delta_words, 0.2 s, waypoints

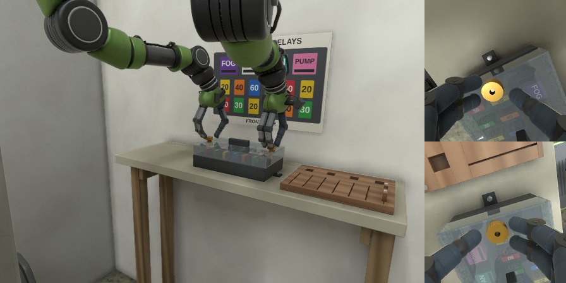R 177 171 777, -5 100 -5, -70 -7 -71, 29, tips 0 -24 145, 12 23 147, -12 23 147. L -5 170 897, -6 100 -3, 92 6 40, 30, tips 0 24 145, 12 -23 147, -12 -23 147. Base. Camera 1118, 0 22 98, 100 -1 0

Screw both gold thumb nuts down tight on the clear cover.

R down 6 ccw 11 open 1t500501500i500500500m500499500 L left 1 down 6 ccw 11 open 1t500500500i500500500m500500500 B500500500
